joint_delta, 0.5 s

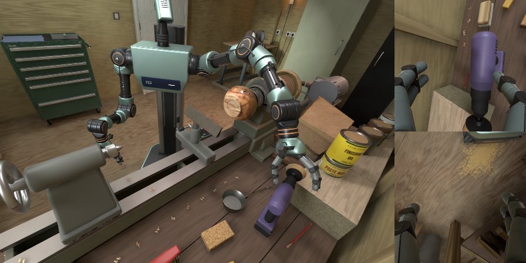R joints 4 0 105 0 -110 -90, 432 -237 645, 0 0 -100, 0 100 0, 126, tips 0 -75 146, 12 74 147, -12 74 147. L joints -49 142 63 145 -26 37, 693 600 963, 57 25 -78, -48 -68 -56, 103, tips 0 61 146, 12 -60 147, -12 -60 147. Torso joints 571. Camera 1094 288 1413, -80 -4 -59, -11 99 8

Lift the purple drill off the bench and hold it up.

R500500499500501500500 L486491559421562578487t500495500i500508500m500508500
